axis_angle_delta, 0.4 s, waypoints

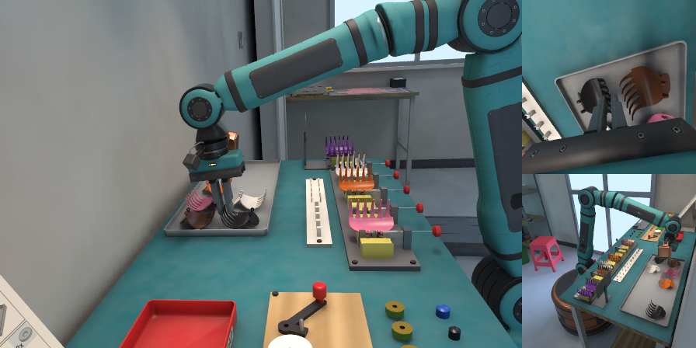R 657 -226 43, -11 3 -99, 88 -46 -12, 9. Camera 826 580 365, -29 -91 -29, -95 32 -5

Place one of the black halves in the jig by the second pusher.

position: -2.9 2.0 7.1; rotation: -0.11 -0.35 0.93 11.5; gripper: 0.0
